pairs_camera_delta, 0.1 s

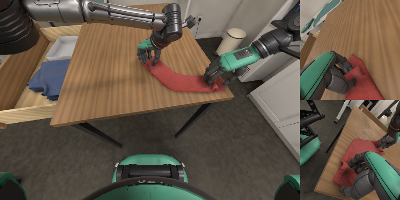R 272 -70 420, -1 51 86, -100 1 -2, 52, tips 15 13 124, 21 80 125, 4 81 125, -13 81 122, -27 83 109. L 9 -179 488, 0 51 86, 57 70 -42, 18, tips 16 -33 123, 21 -64 125, 4 -68 125, -12 -62 122, -27 -65 110. Base. Head 0 46. Camera 1186, 0 -51 -86

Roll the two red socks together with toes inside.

R: position x=+0 y=+0 z=+0 grip=-1 thumb thumb_x=+0 thumb_y=-1 thumb_z=+0 index index_x=+0 index_y=+0 index_z=+0 middle middle_x=+0 middle_y=+1 middle_z=+0 ring ring_x=+0 ring_y=+0 ring_z=+0 little little_x=+0 little_y=-1 little_z=+0 | L: position x=+0 y=+1 z=+0 grip=+3 thumb thumb_x=+0 thumb_y=+3 thumb_z=+1 index index_x=+0 index_y=+0 index_z=+0 middle middle_x=+0 middle_y=+1 middle_z=+0 ring ring_x=+0 ring_y=+1 ring_z=+0 little little_x=+0 little_y=+1 little_z=+0 | base forward=+0 left=+0 turn_left=+0.0 | head pan=+0.0 tilt=-0.1
